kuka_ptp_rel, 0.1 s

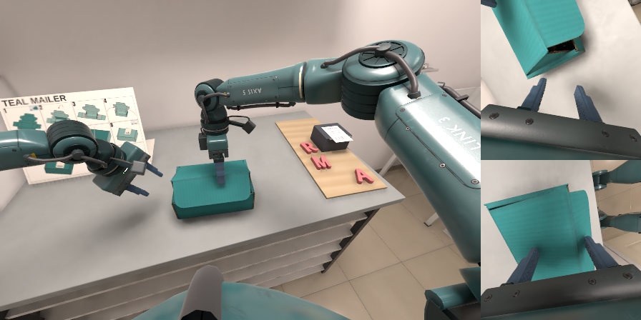R joints 104 6 -115 69 -60 79 -36, 496 -13 988, -16 0 -99, -99 -1 16, 80. L joints 106 54 -115 113 -93 51 108, 486 178 979, 31 -29 -90, -67 60 -43, 50. Torso joints 424. Base. Head -9 41. Camera 113 -13 1359, 74 -11 -66, -15 -99 0

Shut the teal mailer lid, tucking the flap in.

R: PTP_REL {A1 0.10, A2 0.08, A3 -0.09, A4 0.45, A5 -0.20, A6 -0.33, A7 0.32}
L: PTP_REL {A1 -1.85, A2 -0.53, A3 1.45, A4 -3.54, A5 6.33, A6 0.33, A7 0.75}
